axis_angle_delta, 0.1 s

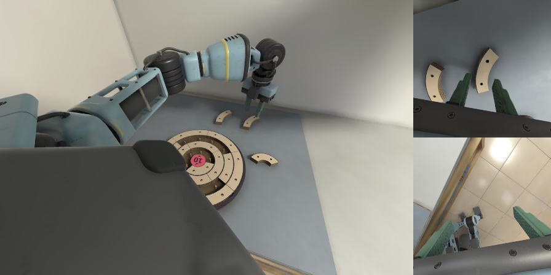R 376 -328 181, 0 0 -100, -17 -99 0, 110. L 638 314 72, 1 0 -100, 12 -99 1, 39. Base. Head 52 47. Camera 204 63 411, 42 54 -73, 79 -62 0

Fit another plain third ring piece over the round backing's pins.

left position: 0.1 -0.1 -0.6
base: 0.0 0.0 0.0
